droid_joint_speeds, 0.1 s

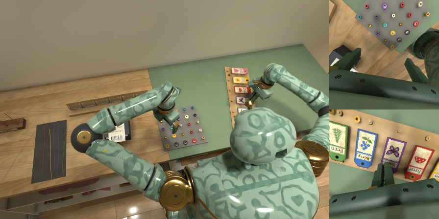R joints 80 61 -63 104 127 -115 -24, 503 -307 48, -4 16 -99, 98 22 -1, 4. L joints 132 53 -98 129 -104 110 -21, 400 202 184, 0 -1 -100, -86 -50 0, 110. Torso joints 204. Base. Camera 16 305 964, 49 -13 -86, -21 -98 2

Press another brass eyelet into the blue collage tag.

[0.03, -0.14, -0.16, 0.66, -0.09, 0.09, 0.60, 0.91, 0.00, 0.00, 0.00, 0.00, 0.00, 0.00, 0.00, 0.00, 0.000, 0.000, 0.000, 0.00]
